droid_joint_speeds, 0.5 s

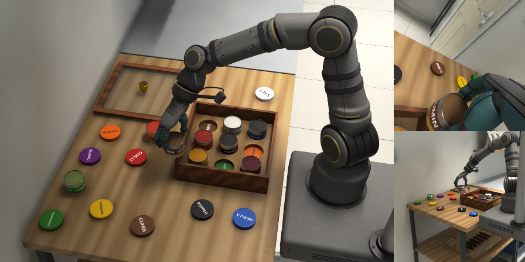R joints 51 17 41 110 32 47 -88, 471 -1 954, 0 0 -100, 58 82 0, 45, tips 12 9 104, 17 67 105, 3 67 105. Torso joints 516. Base. Camera 233 846 1887, 14 -68 -72, -98 -20 -1

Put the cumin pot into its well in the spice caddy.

[0.34, 0.10, -0.21, -0.14, -0.07, 0.35, -0.40, 0.62, 0.000, 0.000, 0.000, 0.000, 0.000, 0.000, 0.000, 0.000, 0.000, 0.000, 0.000, 0.000, 0.000]
